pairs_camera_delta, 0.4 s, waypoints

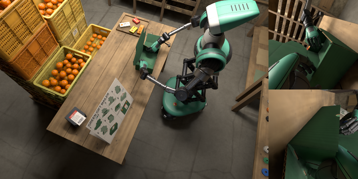R 143 -386 1756, -68 7 73, -33 86 -39, 0, tips 15 39 124, 21 54 126, 4 53 124, -13 51 121, -28 51 109. L 66 -209 1602, -35 -2 94, -40 91 -13, 37, tips 15 -21 124, 21 -73 125, 4 -74 125, -12 -74 121, -28 -76 109. Base. Camera 1409, 1 -46 -89

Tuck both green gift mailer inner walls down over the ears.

R: position x=-1 y=+1 z=+5 rotation rx=+0.3 ry=+0.2 rz=+0.1 thumb thumb_x=+1 thumb_y=+7 thumb_z=-2 index index_x=+0 index_y=-4 index_z=-1 middle middle_x=+0 middle_y=+0 middle_z=+0 ring ring_x=+0 ring_y=+0 ring_z=+0 little little_x=+0 little_y=+0 little_z=+0 | L: position x=-2 y=+13 z=+21 rotation rx=-9.2 ry=-11.1 rz=-1.8 grip=-7 thumb thumb_x=+0 thumb_y=-4 thumb_z=-1 index index_x=+0 index_y=+6 index_z=-1 middle middle_x=+0 middle_y=+0 middle_z=+0 ring ring_x=+0 ring_y=+5 ring_z=+0 little little_x=+0 little_y=+5 little_z=+0 | base forward=+0 left=+0 turn_left=+0.0
